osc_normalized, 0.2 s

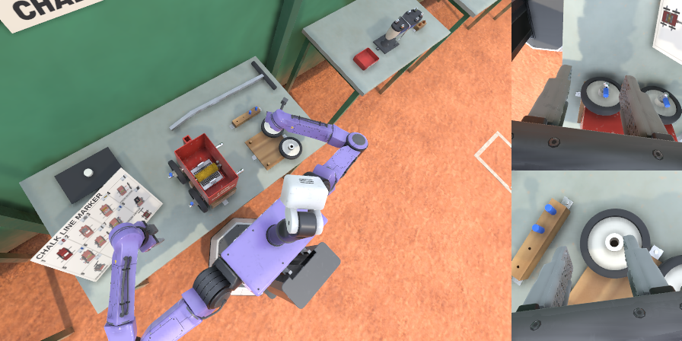R 439 -470 170, 34 -44 -83, -80 -60 -1, 55. L 346 286 261, -2 -25 -97, 100 -8 0, 52. Base. Camera 128 198 1321, 13 -33 -93, -68 -71 15

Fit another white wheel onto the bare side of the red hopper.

[0.001, -0.103, -0.187, -0.036, -0.022, -0.152, -0.18, 0.000, 0.000, 0.000, 0.000, 0.000, 0.000, -0.11, 0.000, 0.000, 0.000]
